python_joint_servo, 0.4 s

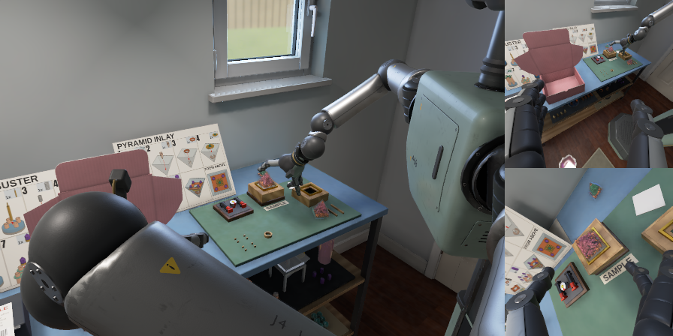R joints 74 93 -108 123 -33 -54 -81, 436 -543 133, 51 -45 -74, -85 -12 -51, 110, tips 0 -63 145, 23 103 129, 0 64 147, -23 103 129. L joints 75 63 -55 89 -71 41 136, 578 235 419, 13 -86 -49, -99 -15 -1, 126, tips 0 76 145, 23 -74 147, 0 -74 147, -23 -74 147. Torso joints 871. Base. Camera 378 641 750, 11 -89 -44, -99 -13 2
right.servo_j([1.296, 1.628, -1.886, 2.149, -0.579, -0.941, -1.411])
right.gripper.move(0.110)
right.move_thumb(0.000, -0.063, 0.145)
right.move_index(0.023, 0.103, 0.129)
right.move_middle(0.000, 0.064, 0.147)
right.move_ring(-0.023, 0.103, 0.129)
left.servo_j([1.308, 1.105, -0.964, 1.550, -1.245, 0.723, 2.379])
left.gripper.move(0.126)
left.move_thumb(0.000, 0.076, 0.145)
left.move_index(0.023, -0.074, 0.147)
left.move_middle(0.000, -0.074, 0.147)
left.move_ring(-0.023, -0.074, 0.147)
torso.move(0.871)
base.move(0.000, 0.000, 0.000)

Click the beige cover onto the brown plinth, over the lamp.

right.servo_j([1.143, 1.814, -2.033, 2.228, 0.069, -0.968, -2.268])
right.gripper.move(0.119)
right.move_thumb(0.000, -0.069, 0.145)
right.move_index(0.023, 0.102, 0.129)
right.move_middle(0.000, 0.067, 0.147)
right.move_ring(-0.023, 0.102, 0.129)
left.servo_j([1.308, 1.105, -0.966, 1.552, -1.242, 0.722, 2.379])
